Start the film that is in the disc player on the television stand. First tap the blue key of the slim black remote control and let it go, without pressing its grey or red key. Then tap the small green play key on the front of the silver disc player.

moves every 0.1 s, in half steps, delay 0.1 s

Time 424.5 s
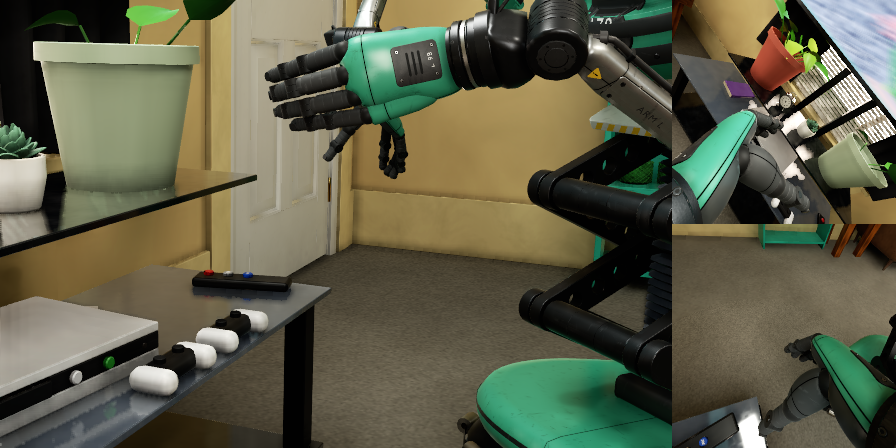C511 R511546608465591523583519552096t515488623i521606624m504606625r487607622l472604602e535439630 L499505458451518585584483551096t515512623i521394624m504394625r487393622l472396602e616535446

hold
Rt507504501i500503499m500501500
Rt537527501i501509496m500509499r500504499
Rt558557487i503525486m500522495r499513495l497504497
Rt551582467i505530479m500539482r497528485l494509493
Rt511588453i505530475m500536479r495531480l490516486
Rt486563463i503516485l491516485
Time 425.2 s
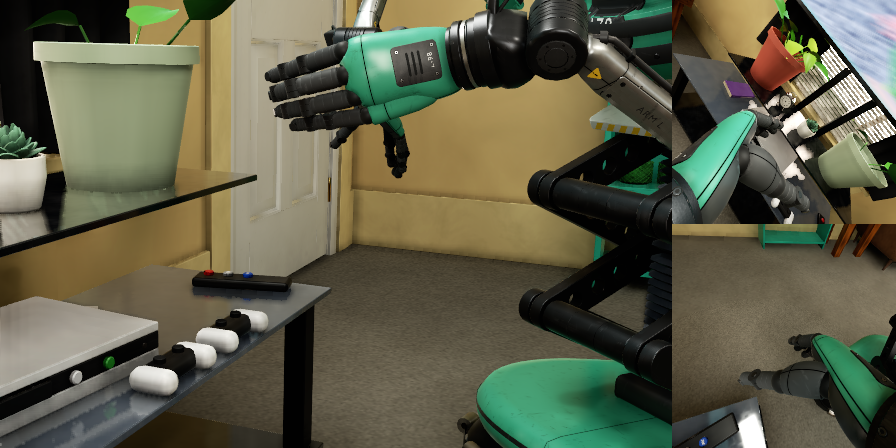C511 R511546608465591523583519552065t579554604i525631610m504638615r486627613l468608600e535439630 L499505458451518586584483551096t515512623i521394624m504394625r487393622l472396602e616535446

Ri501505495m501508493r498509492l494508492
Rt489509495i499499501m501499500l497503497
Rt495494506i493475519m500477515r500490508l499499500
Rt492479512i491443526m499425517r503448520l502477512
Rt483465511i493421519m501400482r506409498l511437506
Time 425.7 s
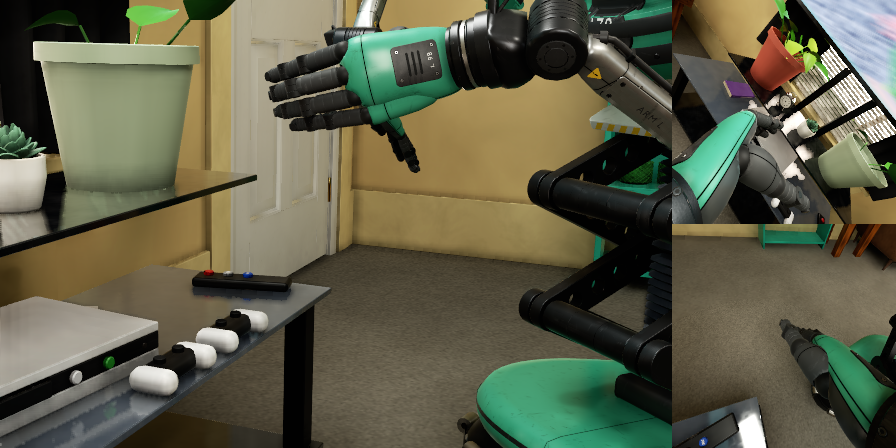C511 R511546608465591523583519552020t558597580i522626613m504638614r483636606l461617592e535439630 L499505458451518586584483551096t515512623i521394624m504394625r487393622l472396602e616535446

Rt471457501i497438506m502421455r507413459l515425477
Rt472463494m503465455r504451450l512448456
Rt481477494r502487468l508481466
Ri500493498m500499494r501499491l503498487
Rt496497498m500500498r500500494l501500495
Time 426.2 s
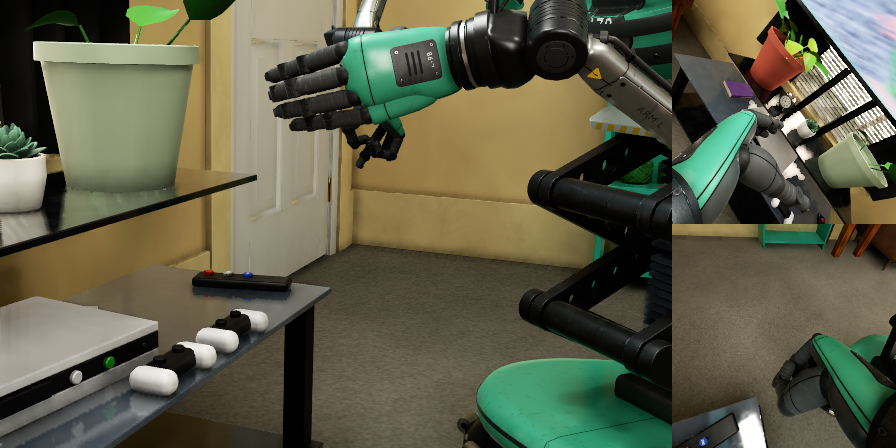C511 R511546608465591523583519552000t525547583i517554626m506544576r490540571l478538564e535439630 L499505458451518586584483551096t515512623i521394624m504394625r487393622l472396602e616535446

R500500500498502501500i500497499
R500498500496506501500t498498499i500498499l500501497
R501498502492512502500t499499498
R501500502488518502500t499500498
R499504503482522503500
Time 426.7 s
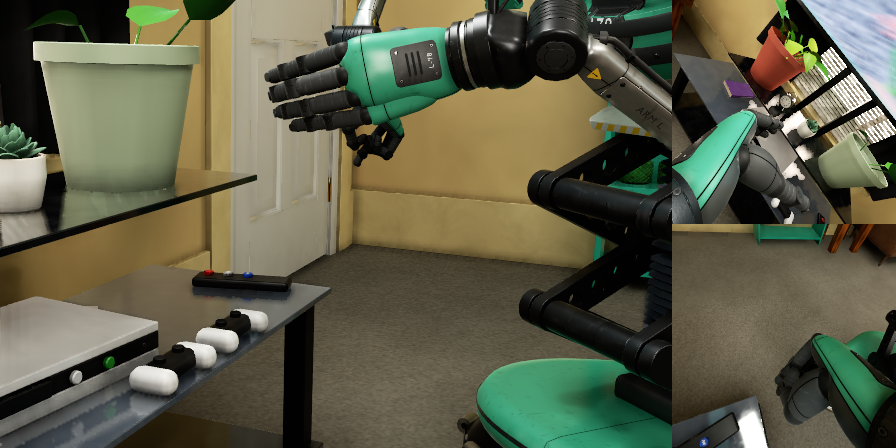C511 R511546608465591522586522546000t522544581i517546624m506544575r490540566l478539560e537437630 L499505458451518586584483551096t515512623i521394624m504394625r487393622l472396602e616535446

R495506504480526504500i500502501
R494508506478530503500
R490512507476530503500
R483518507476530503500
R480522508478530503500
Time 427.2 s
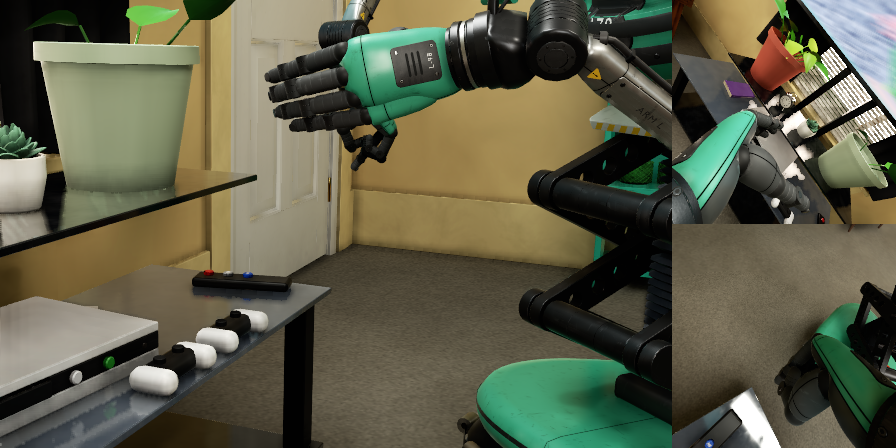C511 R509549609466593513593532517000t521544580i518548625m506544575r490540566l478539560e542434631 L499505458451518586584483551096t515512623i521394624m504394625r487393622l472396602e616535446

R477526507478530503500
R475530508478530503500
R471532509478530503500
R469534510478530503500
R465536509478530503500
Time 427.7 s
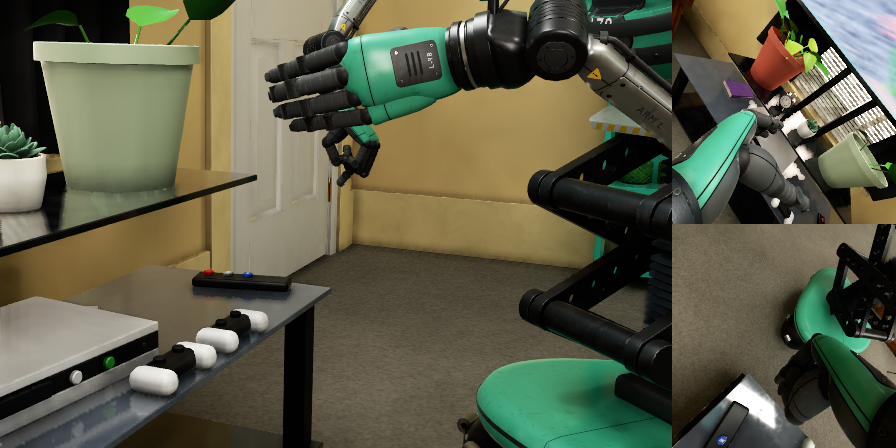C511 R503556611466594505593534487000t521544580i518548625m506544575r490540566l478539560e542439633 L499505458451518586584483551096t515512623i521394624m504394625r487393622l472396602e616535446

R461538510476530503500
R459540511476530503500
R459542511478530503500
R457542509480530502500
R454542508477532501500
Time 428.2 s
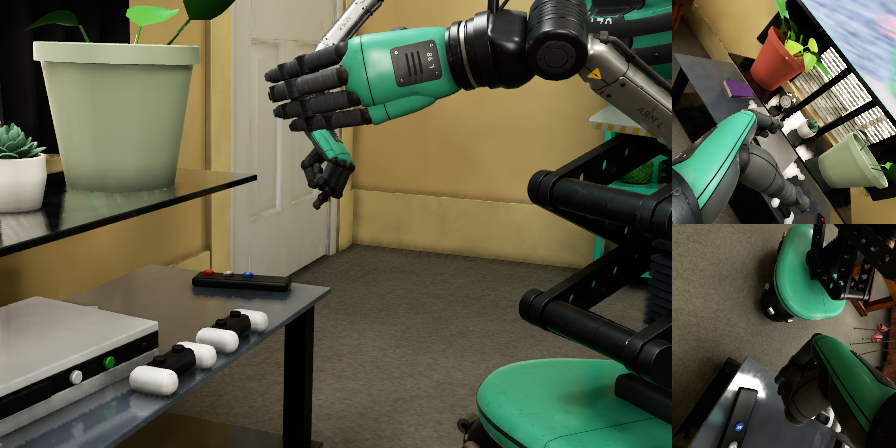C511 R491568613463593494583530452000t521544580i518548625m506544575r490540566l478539560e539454636 L499505458451518585584483551096t515512623i521394624m504394625r487393622l472396602e616535446

R452542507477532501500
R452542507480532502500
R453542504480530502500
R453540502479532500500
R449538499481532500500
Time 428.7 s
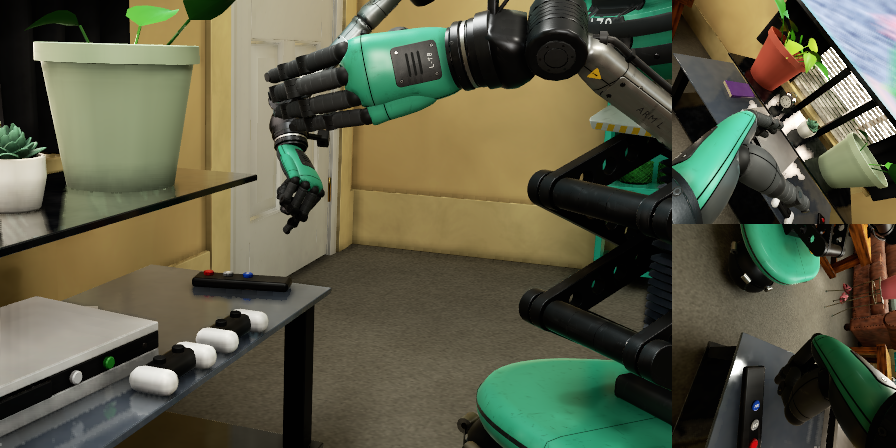C511 R478579615460591487565518426000t521544580i518548625m506544575r490540566l478539560e534471634 L499505458451518585584483551096t515512623i521394624m504394625r487393622l472396602e616535446

R446536494481532500500
R449534491483530499500
R455530489487528498500
R465520490491522499500
R477514493494514500500
